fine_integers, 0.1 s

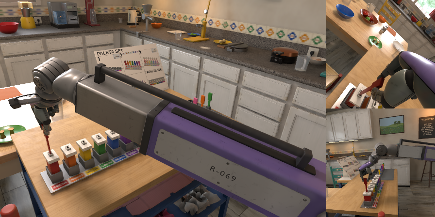R 718 299 198, 3 0 -100, 100 5 3, 1, tips 16 32 121, 16 64 122, 7 32 70, -8 29 64, -17 31 56. Base. Camera 39 409 589, 68 -57 -46, -62 -78 4
71755,29935,19796,21439,22645,280,94,1559,3234,12101,1556,6441,12237,698,3214,7005,-792,2885,6435,-1678,3100,5641,0,0,0

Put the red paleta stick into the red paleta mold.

71773,29916,16979,21445,22646,281,0,1632,4503,11659,1737,5218,11960,696,3206,6978,-819,2918,6269,-1620,3098,5731,-1,13,0
